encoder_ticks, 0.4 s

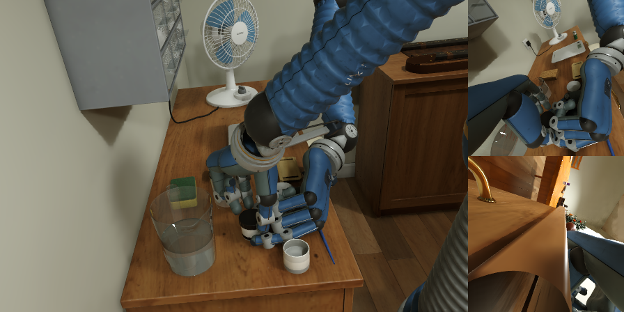R joints 83 14 50 94 139 -44 56, 744 120 16, 95 17 -28, -18 98 0, 23, tips 26 41 197, 27 110 199, 11 71 102, -19 68 91. L joints 114 17 26 82 11 -21 -80, 753 120 60, -1 0 -100, -46 89 0, 59, tips 26 -32 198, 42 -116 199, 11 -117 199, -19 -68 90. Torso joints 330. Camera 759 775 578, 2 -87 -50, -99 3 -10
2989,2211,2622,3113,3626,1551,2688,23,26,41,197,27,110,199,11,71,102,-19,68,91,3343,2239,2348,2981,2172,1810,1137,59,26,-32,198,42,-116,199,11,-117,199,-19,-68,90,330

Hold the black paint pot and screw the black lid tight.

2989,2210,2621,3112,3628,1553,2688,8,28,62,192,31,89,195,11,72,103,-19,68,91,3352,2239,2341,3011,2188,1865,1161,59,26,-32,198,42,-117,199,11,-117,199,-19,-66,99,330
